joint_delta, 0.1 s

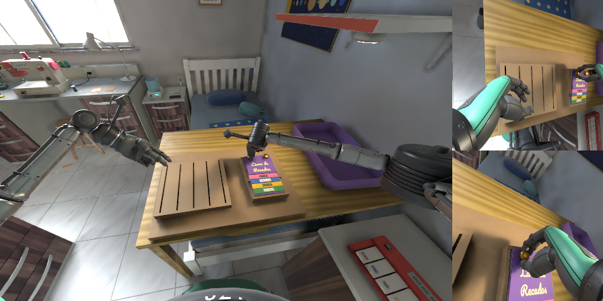R joints 74 36 -88 92 37 -73 82, 566 -126 84, 0 0 -100, 96 -28 0, 15, tips 12 28 124, 25 58 125, 5 58 125, -10 43 56, -22 42 51. L joints 31 50 -20 99 88 -87 67, 451 193 188, -38 -81 -45, -67 -9 73, 21, tips 11 -37 124, 21 -80 125, 4 -67 125, -10 -40 66, -22 -39 59. Torso joints 335. Base. Head -2 41. Camera 104 -3 557, 73 -2 -69, -3 -100 0

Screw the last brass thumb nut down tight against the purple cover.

R507506496504513511481499t498499500i501500500m501502500r500499500l500500500 L500501501501501500500500t500500500i499500500m500500500r500500500l500500501 B500500500
